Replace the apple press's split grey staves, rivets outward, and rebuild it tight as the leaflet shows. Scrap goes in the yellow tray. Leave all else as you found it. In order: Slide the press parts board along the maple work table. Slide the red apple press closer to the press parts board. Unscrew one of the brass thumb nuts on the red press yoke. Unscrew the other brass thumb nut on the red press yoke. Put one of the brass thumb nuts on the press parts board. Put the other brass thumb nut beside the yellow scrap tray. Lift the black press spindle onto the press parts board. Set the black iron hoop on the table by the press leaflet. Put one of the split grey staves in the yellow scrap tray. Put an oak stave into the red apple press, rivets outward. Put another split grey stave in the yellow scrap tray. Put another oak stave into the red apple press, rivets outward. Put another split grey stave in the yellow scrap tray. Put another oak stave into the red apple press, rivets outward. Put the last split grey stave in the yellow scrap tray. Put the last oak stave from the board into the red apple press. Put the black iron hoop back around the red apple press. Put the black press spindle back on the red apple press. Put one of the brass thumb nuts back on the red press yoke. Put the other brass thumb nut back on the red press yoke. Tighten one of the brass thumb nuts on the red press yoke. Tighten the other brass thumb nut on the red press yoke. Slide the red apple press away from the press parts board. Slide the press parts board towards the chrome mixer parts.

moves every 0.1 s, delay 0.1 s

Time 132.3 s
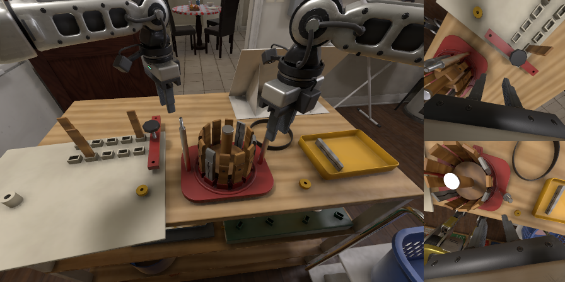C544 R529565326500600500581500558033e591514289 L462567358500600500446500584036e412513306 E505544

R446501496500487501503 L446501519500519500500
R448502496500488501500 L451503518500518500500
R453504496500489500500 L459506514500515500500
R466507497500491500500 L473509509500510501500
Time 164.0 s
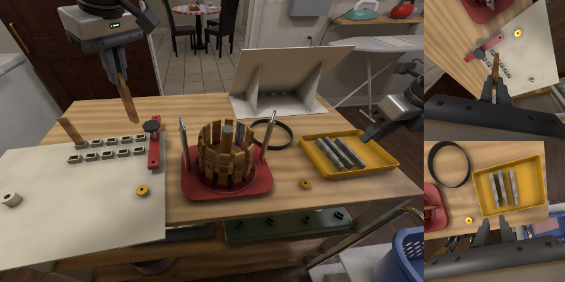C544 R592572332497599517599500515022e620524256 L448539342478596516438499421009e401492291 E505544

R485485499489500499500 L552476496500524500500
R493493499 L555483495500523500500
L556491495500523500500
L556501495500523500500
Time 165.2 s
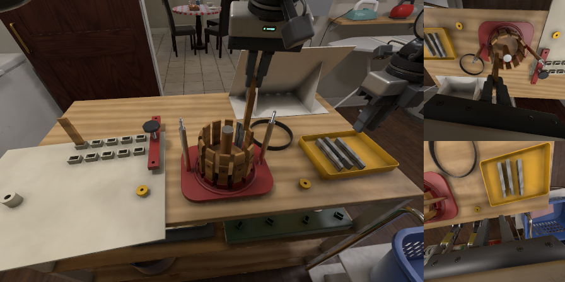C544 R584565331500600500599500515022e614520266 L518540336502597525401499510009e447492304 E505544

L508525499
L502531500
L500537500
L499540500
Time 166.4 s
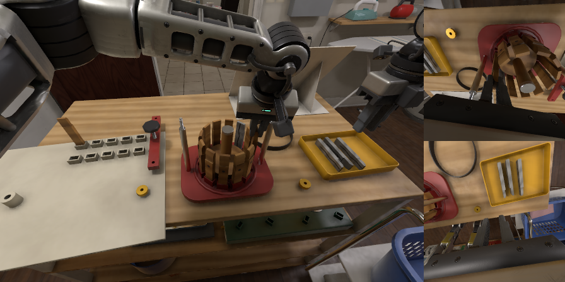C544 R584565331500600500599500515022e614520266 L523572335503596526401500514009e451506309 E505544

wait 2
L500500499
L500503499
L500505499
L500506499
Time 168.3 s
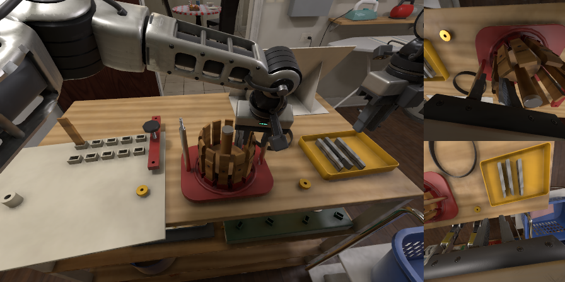C544 R584565331500600500599500515022e614520266 L523580335503596526401500514036e452510310 E505544

L500482500
L500467500
L499456501
L496454501
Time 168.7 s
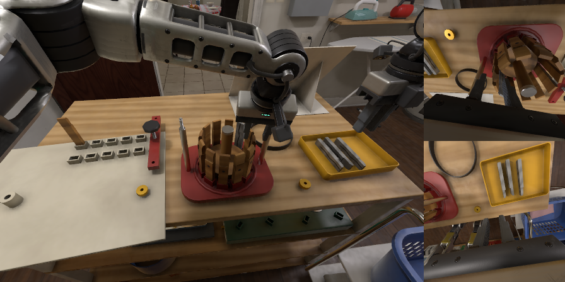C544 R584565331500600500599500515022e614520266 L523572335504596526401500514036e451506309 E505544

R499500500499499500500 L490458502e490479493
R492498502499497500500 L476471504499502500500e478483495
R483495505500495500506 L463484507498505500500e464493499
R469491510501491500500 L453494509498509501500
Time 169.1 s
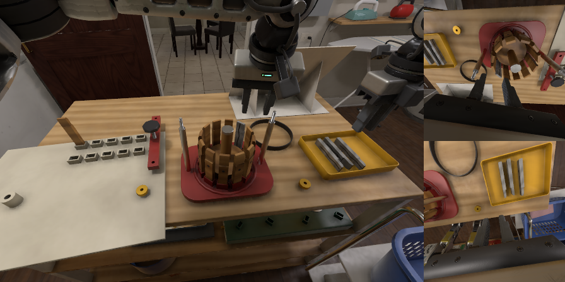C544 R583565331499600499599501517022e613520267 L518554336504597526401500515036e445497307 E505544

R457488513500488500504 L448499510497513501500
R451486514500486500500 L446501510497514501500
R449485514500485500504 L446500509497514501500
R448487514500485500500 L447500509497514501500
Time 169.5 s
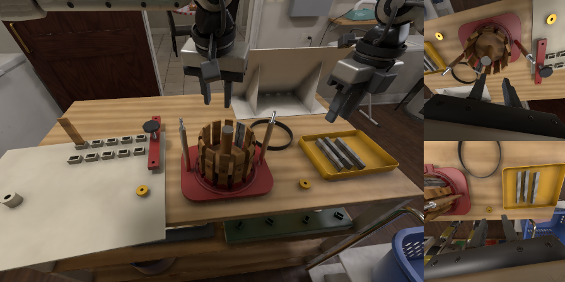C544 R566560336500600500594500534032e606517277 L496553340507597521405500532036e423500305 E505544

R449489515500485500500 L447501509497514502500
R449492515500485500500 L446502510497514502500
R449495515501485500500 L446503510497515502500
R450501514501485500500 L446506509497515502500e469511483
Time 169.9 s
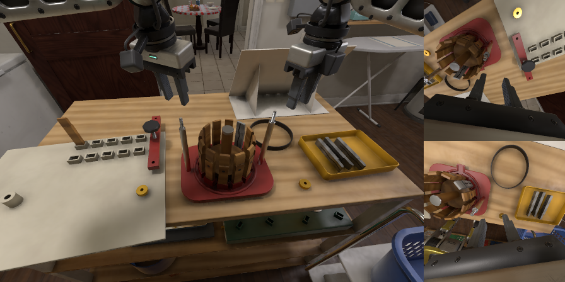C544 R543555343500600499584500554036e590514290 L472553344509598515414500552036e404505300 E505544

R453508513500485500500 L446508509497514502500e473509483
R460519512500486500500 L446509510498514503500
R468528510501487501500 L445510510498515503500
R479530506501490501500 L446509510498515503500
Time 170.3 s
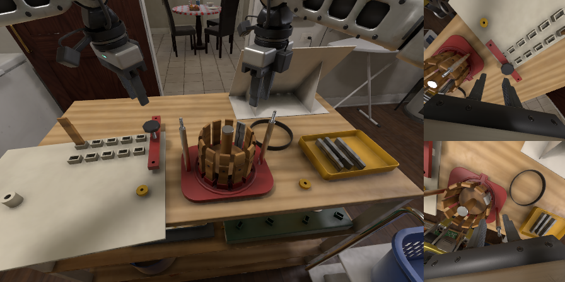C544 R523558349501600499569500572036e572515298 L448556348509599509428500569036e392510293 E505544

R488524503500494500500 L446508510498515503500
R495515501 L446509509498515503500
R499507501 L445509509498515503500
L445509510499514503500
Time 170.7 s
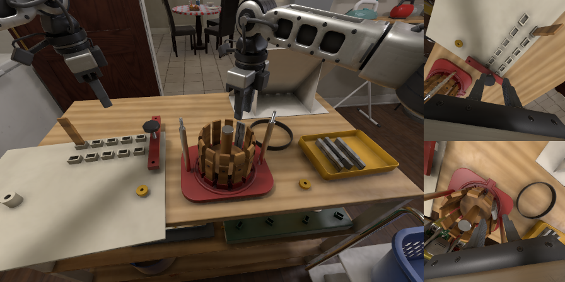C544 R516569351500600499562500579036e567520300 L424560353507600504445500584036e385514287 E505544

L446509510499514503500e496502495
L446509510499515503500
L446509511499515503500
L452511509499513503500
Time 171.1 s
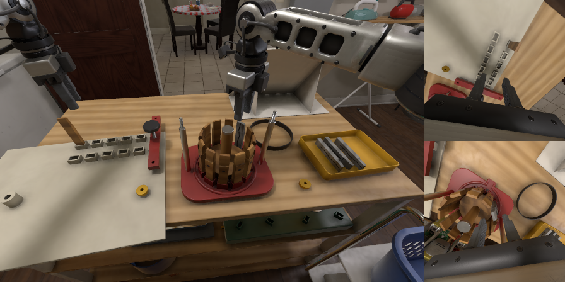C544 R516569351500600499562500579036e567520300 L399564357504600501465500594036e384516286 E505544

L461512507500511503500
L476513505500507503500
L489513503500503502500
L497509501
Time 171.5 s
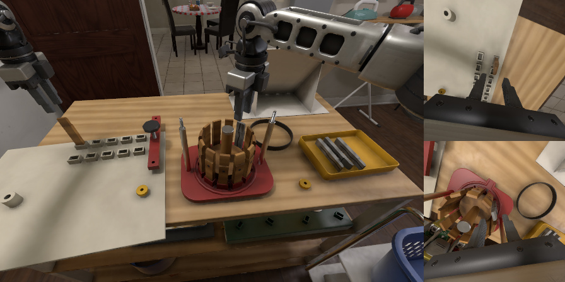C544 R516569351500600500562500579036e567520300 L382569360500600499480501598036e385519288 E505544

L499505501
hold
hold
L501500500
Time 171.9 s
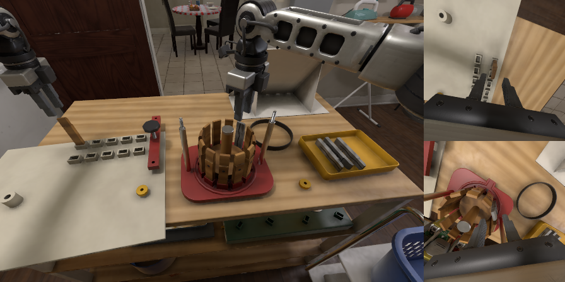C544 R516569351500600500562500579036e567520300 L381572360499600499481500598036e385520289 E505544

hold
hold
R500503500
R500507499
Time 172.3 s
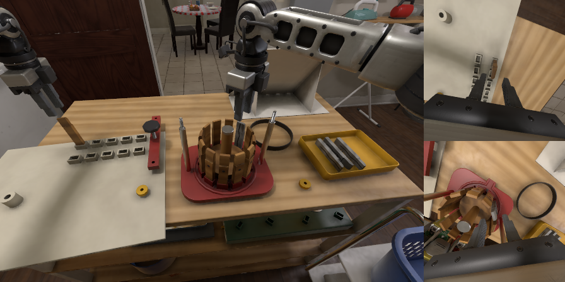C544 R516569351500600500562500579036e567520300 L381572360499600500481500598036e385520289 E505544

R500512499
R500516500
R500519500501500501500
R500518499
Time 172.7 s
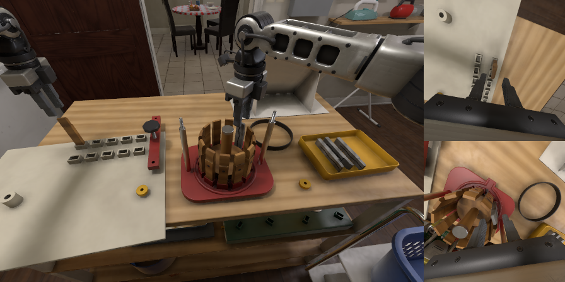C544 R516575350500600500562500579036e568523300 L381572360499600500481500598036e385520289 E505544

R500514499
R500508500
R500504500
hold
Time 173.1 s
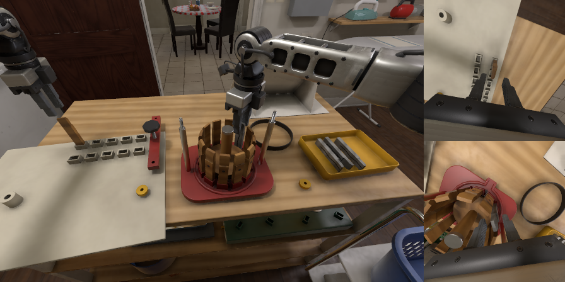C544 R516580350499600500562500579036e569526300 L381572360499600500481500598036e385520289 E505544

hold
R500500500500500500464
hold
hold
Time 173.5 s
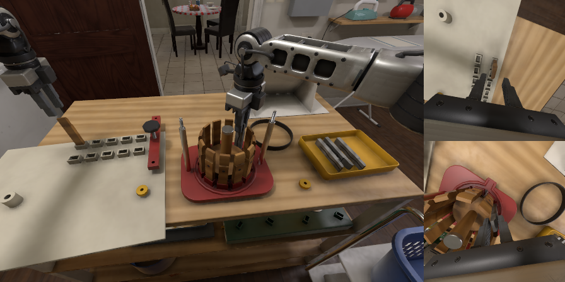C544 R516581350499600500562500579018e569526300 L381572360499600500481500598036e385520289 E505544

hold
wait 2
R500495500
R500489500
R500480500
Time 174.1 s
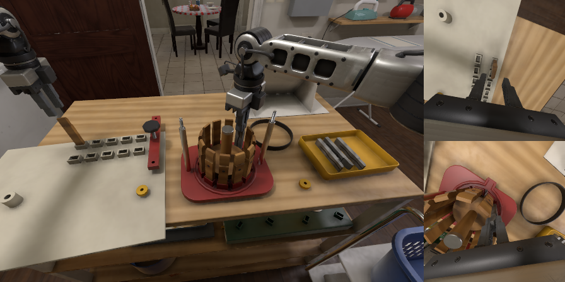C544 R516580350500600500562500579009e569526300 L381572360499600500481500598036e385520289 E505544

R500471500
R500460500
R500454500
R500451500
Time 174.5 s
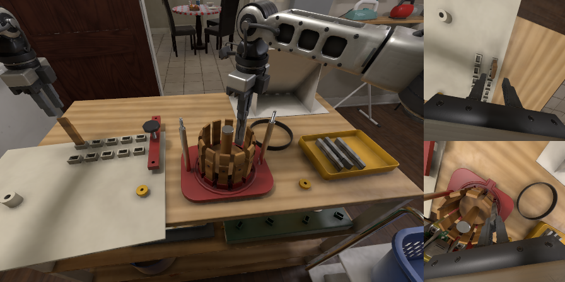C544 R516567350499600500562500579009e568519300 L381572360499600499481500598036e385520289 E505544

R501451499
R505454498
R510457497e499475493
R519458495e506470489
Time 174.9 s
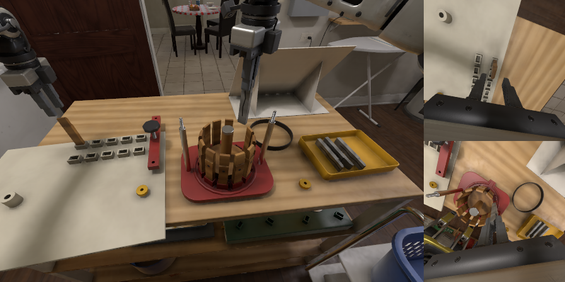C544 R517546350499600500562500579009e565509299 L382572360499600500481500598036e385520289 E505544

R528460492e514469485
R537470490e524476483
R544482488e533482480
R549496486e540492479
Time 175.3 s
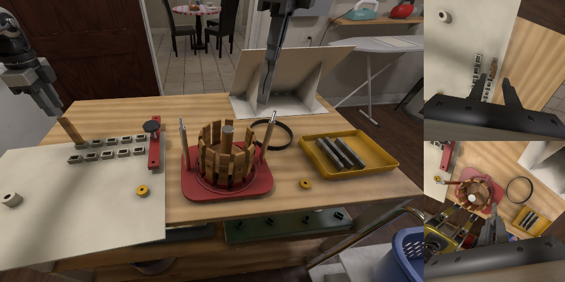C544 R529529347499600501562500579009e572497292 L382572360499600500481500598036e386520289 E505544

R552506485
R552515485
R552520486
R552522486
